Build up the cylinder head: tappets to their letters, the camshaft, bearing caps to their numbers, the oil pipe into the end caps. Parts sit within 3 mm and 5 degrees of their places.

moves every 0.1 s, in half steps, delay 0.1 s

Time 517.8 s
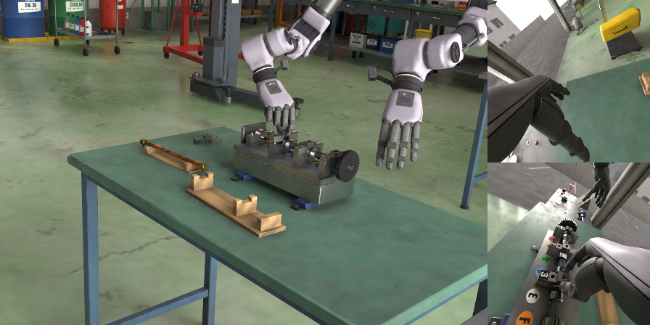C519 R533615648512599509546502411005t514532624i521559625m505544563r488543555l472540551e548566736 L583600563500600500531500595096t515512623i526395624m505394625r484394622l460398603e651528638

R498498500504502498500
hold
hold
hold
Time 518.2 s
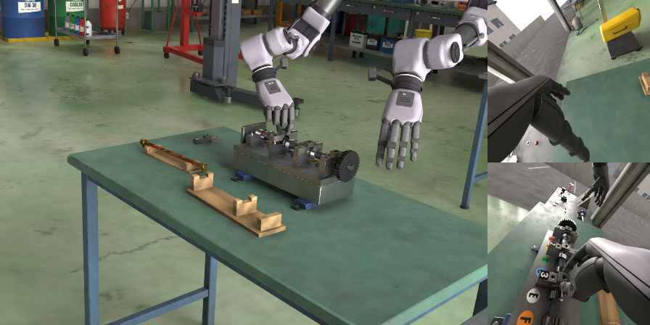C519 R533615648513599511546504411004t514532624i521559625m505544563r488543555l472540551e548565735 L583600563500600500531500595096t515512623i526395624m505394625r484394622l460398603e651528638

hold
R500500500
R500504500
R500508500
R500510500
R502512502
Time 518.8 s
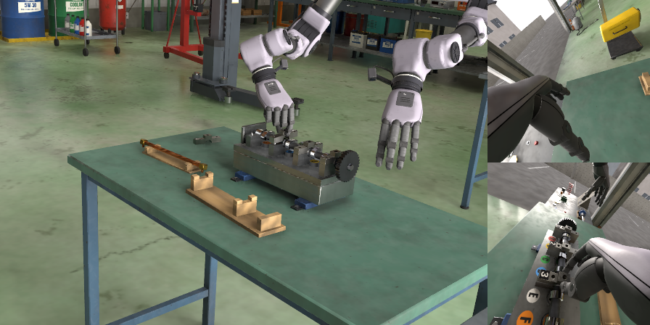C519 R532615647513599511546503411004t514532624i521559625m505544563r488543555l472540551e548566735 L583600563500600500531500595096t515512623i526395624m505394625r484394622l460398603e651528638

R502510502
hold
hold
hold
